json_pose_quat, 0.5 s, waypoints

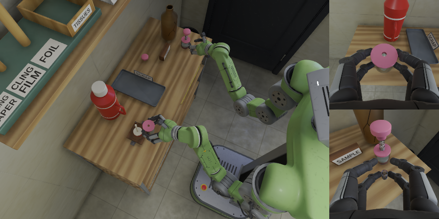R 563 -497 896, 68 -43 -60, -53 -85 1, 27, tips 18 -21 147, 18 21 146, -18 15 147, -18 -13 147. L 546 107 999, 82 0 -57, 1 -100 1, 45, tips 18 30 146, 18 -31 146, -18 -31 146, -18 31 146. Base. Camera 343 388 1954, 17 -37 -91, -90 -43 1
{"right": {"position": [0.563, -0.497, 0.896], "rotation": [0.126, 0.860, -0.245, 0.429], "gripper": 0.027, "thumb": [0.018, -0.021, 0.147], "index": [0.018, 0.021, 0.146], "middle": [-0.018, 0.015, 0.147], "ring": [-0.018, -0.013, 0.147]}, "left": {"position": [0.546, 0.107, 0.999], "rotation": [0.000, 0.886, 0.006, 0.463], "gripper": 0.045, "thumb": [0.018, 0.030, 0.146], "index": [0.018, -0.031, 0.146], "middle": [-0.018, -0.031, 0.146], "ring": [-0.018, 0.031, 0.146]}, "base": [0.000, 0.000, 0.000]}

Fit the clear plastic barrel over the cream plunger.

{"right": {"thumb": [0.018, -0.021, 0.146], "middle": [-0.018, 0.010, 0.145], "ring": [-0.018, -0.008, 0.145]}, "left": {"position": [0.617, 0.110, 0.980], "rotation": [0.001, 0.891, 0.007, 0.454], "gripper": 0.030, "thumb": [0.018, 0.020, 0.144], "index": [0.018, -0.015, 0.143], "middle": [-0.018, -0.015, 0.143], "ring": [-0.018, 0.015, 0.142]}}
